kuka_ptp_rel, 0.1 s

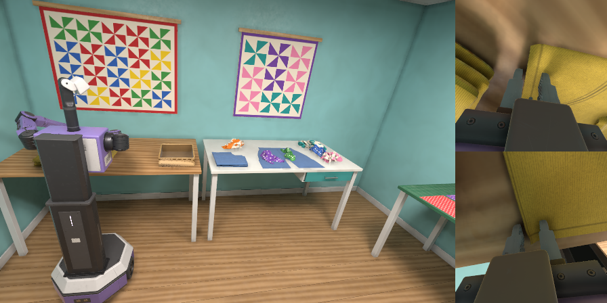R joints 78 -17 81 83 -70 -100 133, 296 199 14, 0 0 -100, -2 -100 0, 26. L joints 107 38 47 82 90 72 -134, 568 261 15, -1 0 -100, 53 -85 -1, 27. Torso joints 709. Base. Camera -1315 -672 881, 90 -18 -39, -15 -98 9

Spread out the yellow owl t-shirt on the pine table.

R: PTP_REL {A1 0.09, A2 -0.01, A3 0.05, A4 0.04, A5 0.11, A6 -0.05, A7 0.05}
L: PTP_REL {A1 -0.14, A2 -0.05, A3 0.01, A4 -0.02, A5 -0.02, A6 -0.13, A7 0.11}
L: GRIP(26.9)
